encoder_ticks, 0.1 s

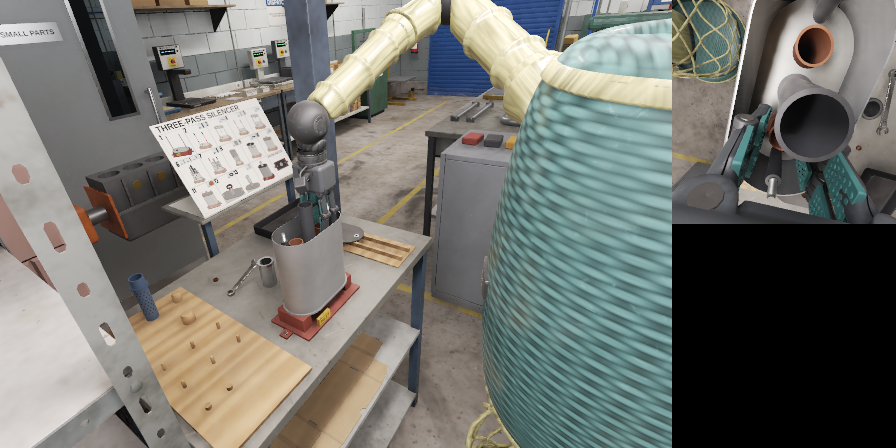R joints 137 53 37 131 -77 -64 -12, 549 -254 222, -1 0 -100, 96 -27 -1, 39. Torso joints 748. Base. Camera 240 414 627, 32 -81 -49, -94 -33 -7
3606,2649,2464,3539,1178,1320,1907,39,748,0,0,2048

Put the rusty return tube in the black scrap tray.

3595,2648,2460,3541,1162,1331,1914,39,748,0,0,2048
